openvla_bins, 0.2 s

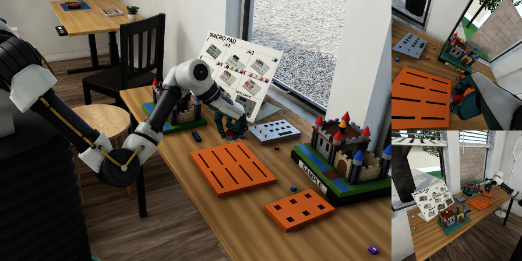R 99 11 1097, 0 86 50, 100 -1 1, 16, tips 15 31 124, 23 62 125, 6 62 125, -10 43 56, -22 41 51. Base. Camera 728, 0 -87 -50

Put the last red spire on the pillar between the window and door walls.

130 129 128 128 128 129 4 128 128 128 128 128 128 128 128 128 128 128 128 128 128 128 128 128 140
